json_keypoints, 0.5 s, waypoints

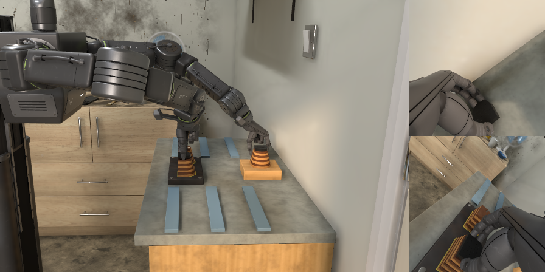R 429 -47 78, 0 0 -100, -1 100 0, 32, tips 12 15 105, 20 59 105, 5 59 105, -9 35 47, -18 35 43. L 687 160 12, 0 0 -100, -99 -17 0, 31, tips 13 -15 104, 20 -58 105, 5 -58 105, -8 -34 54, -18 -33 48. Base. Camera 439 -1103 423, 5 96 -27, 100 -4 2
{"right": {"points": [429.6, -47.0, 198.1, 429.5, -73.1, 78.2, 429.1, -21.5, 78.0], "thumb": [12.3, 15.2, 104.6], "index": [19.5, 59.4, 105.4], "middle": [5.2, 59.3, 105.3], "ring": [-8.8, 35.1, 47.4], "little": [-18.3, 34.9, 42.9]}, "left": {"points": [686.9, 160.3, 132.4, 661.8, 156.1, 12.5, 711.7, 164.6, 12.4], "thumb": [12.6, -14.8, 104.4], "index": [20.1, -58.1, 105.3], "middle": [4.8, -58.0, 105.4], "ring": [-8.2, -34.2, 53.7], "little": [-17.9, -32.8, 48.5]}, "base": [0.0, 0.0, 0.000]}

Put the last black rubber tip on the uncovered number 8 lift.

{"right": {"points": [429.3, -47.2, 197.7, 429.3, -75.4, 77.8, 428.8, -19.7, 77.6], "thumb": [12.3, 12.5, 104.6], "index": [19.7, 62.0, 105.3], "middle": [5.3, 60.6, 105.4], "ring": [-9.0, 35.3, 47.3], "little": [-18.0, 35.0, 42.7]}, "left": {"points": [687.1, 160.2, 132.4, 669.3, 157.3, 12.4, 704.5, 163.3, 12.4], "thumb": [13.5, -28.5, 102.3], "index": [19.1, -51.1, 104.3], "middle": [4.8, -51.0, 103.5], "ring": [-8.1, -34.2, 49.6], "little": [-17.3, -33.6, 44.4]}, "base": [-0.1, -0.2, 0.000]}
